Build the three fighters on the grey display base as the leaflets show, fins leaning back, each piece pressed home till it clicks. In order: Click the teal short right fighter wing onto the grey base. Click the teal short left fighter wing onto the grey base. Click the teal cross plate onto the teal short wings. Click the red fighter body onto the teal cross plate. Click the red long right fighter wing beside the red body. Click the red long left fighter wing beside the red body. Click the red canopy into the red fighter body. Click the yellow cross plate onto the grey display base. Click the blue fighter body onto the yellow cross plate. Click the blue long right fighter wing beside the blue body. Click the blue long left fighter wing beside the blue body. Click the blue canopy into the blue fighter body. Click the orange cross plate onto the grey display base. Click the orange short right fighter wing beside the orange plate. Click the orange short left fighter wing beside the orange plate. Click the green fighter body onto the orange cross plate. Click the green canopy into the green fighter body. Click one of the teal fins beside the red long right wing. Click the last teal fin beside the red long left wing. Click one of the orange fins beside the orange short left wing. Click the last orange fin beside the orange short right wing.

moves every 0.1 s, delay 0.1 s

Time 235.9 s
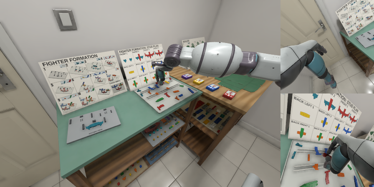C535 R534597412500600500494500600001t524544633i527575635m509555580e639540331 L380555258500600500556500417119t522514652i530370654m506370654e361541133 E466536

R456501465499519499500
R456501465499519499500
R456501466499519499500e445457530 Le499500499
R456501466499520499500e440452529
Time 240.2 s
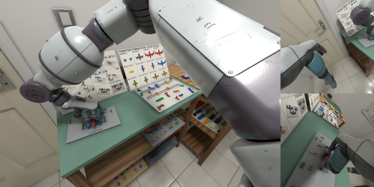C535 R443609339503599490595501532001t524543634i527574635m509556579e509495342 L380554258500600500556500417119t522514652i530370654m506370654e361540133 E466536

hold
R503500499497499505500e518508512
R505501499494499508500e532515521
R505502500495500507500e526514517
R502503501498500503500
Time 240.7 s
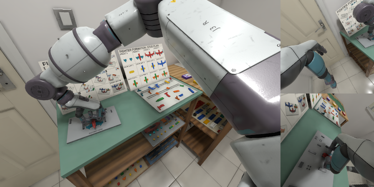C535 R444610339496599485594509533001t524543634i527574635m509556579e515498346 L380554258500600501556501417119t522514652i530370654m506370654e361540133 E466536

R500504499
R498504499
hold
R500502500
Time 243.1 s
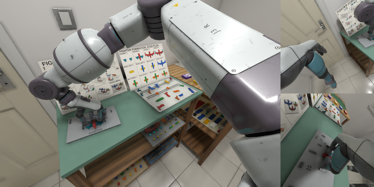C535 R444610339495599485594510533003t524542634i527575635m509556579e518500348 L380554258500600500556500417119t522514652i530370654m506370654e361540133 E466536

hold
R500500500t500504500i501496500
Rt500503500i501496500
Ri501496500
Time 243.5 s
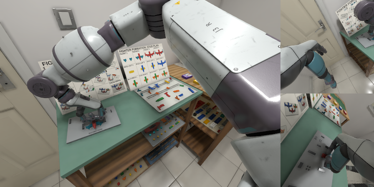C535 R444609339495599485594510533000t524547633i527571635m509554592e518499347 L380554258500600500556501417119t522514652i530370654m506370654e361540133 E466536

Rt500503500i500496500
Rt500499500i499500500
R500500499501499500500t500502499i500498499m500500499
R501500496504497499500t501504498i501496498m500500496
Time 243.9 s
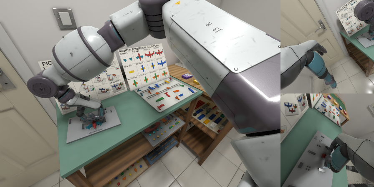C535 R444609339495599485594510533000t524549633i527567635m509554593e518499347 L380554258500600500556500417119t522514652i530370654m506370654e361540133 E466536

R502500493508495498500t501506497i501494497e484481485
R502500491511493497500t501504499i501497499m500500496e473463470
R503499491511493497500t500501500i500499500m500500496e467457461
R502501495507496498500m500500496e476470470
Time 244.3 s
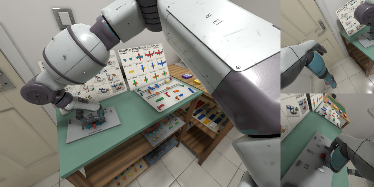C536 R445609337498600494592505540000t524550632i528566634m509554589e512491341 L380554258500600500556500417119t522514652i530370654m506370654e361540132 E466536

R501504499i500499500m500500496e488488486
R501508501t500501499m500500498e493500496
R501509502i500499499m499500500e495501498
R500510501t500502499m500500501e494502498
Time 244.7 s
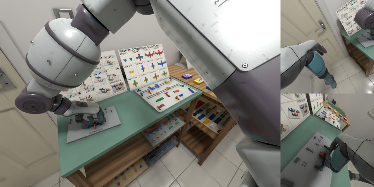C535 R445610336499600500590501543000t524550633i528566635m509554584e505484333 L380554258500600500556500417119t522514652i530370654m506370654e361540133 E466536

R500511500t501505499i500496499m500501500e494504499
R500511500t501506498m500501497e496504500
Rm500500496
Rt501505499m500500496
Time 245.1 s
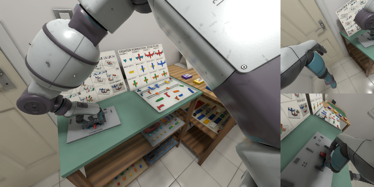C535 R445611336499600501590500543000t524550631i528565633m509555584e504483333 L380554258500600501556501417119t522514652i530370654m506370654e361540133 E466536

hold
Rm500501498
hold
R500509500
R500505500
R500501500e503505505
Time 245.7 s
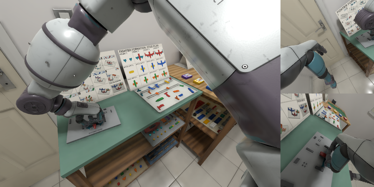C535 R445611336499600501590501543000t524550631i528565633m509556579e504483332 L380554258500600501556501417119t522514652i530370654m506370654e361540133 E466536

R500498500t501503499i500499500m500499503e505505506
R500495500t500498500i499503501m500500507e505503505
R500489500t500495501i499506501m500499512e508500505
R501482500t500495501m500499510e513499507
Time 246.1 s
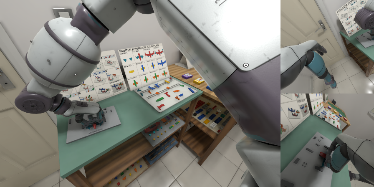C535 R446609336499600500590500543000t524550632i528566634m509555582e506483333 L380554258500600500556500417119t522514652i530370654m506370654e361540132 E466536

R508477504e524501513
R517475510500499500500m500500503e537505520
R530480517t500496500i499504500e549512527
R541487523500498500500t500495500i499505500e557518530
